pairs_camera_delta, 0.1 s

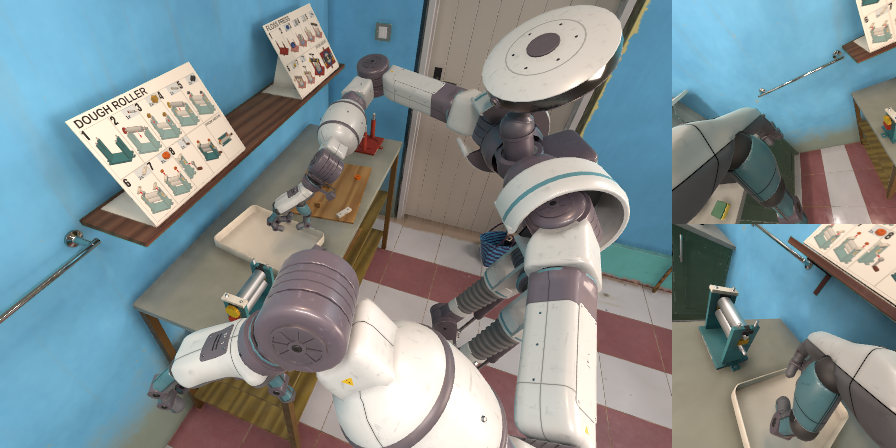R -150 18 1220, -5 75 65, -98 8 -17, 21, tips 24 29 133, 25 87 135, 9 54 93. L -140 226 500, 0 74 67, 100 1 -1, 119, tips 21 14 152, 30 -130 154, 6 -130 154. Base. Camera 1796, 0 -75 -67

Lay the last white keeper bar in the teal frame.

R: position x=+31 y=-16 z=+45 rotation rx=+0.1 ry=+7.8 rz=+6.3 grip=+1 thumb thumb_x=+0 thumb_y=+0 thumb_z=+0 index index_x=-1 index_y=+0 index_z=+0 middle middle_x=+0 middle_y=+0 middle_z=+0 | L: position x=+0 y=-1 z=-1 | base forward=+0 left=+0 turn_left=+0.0
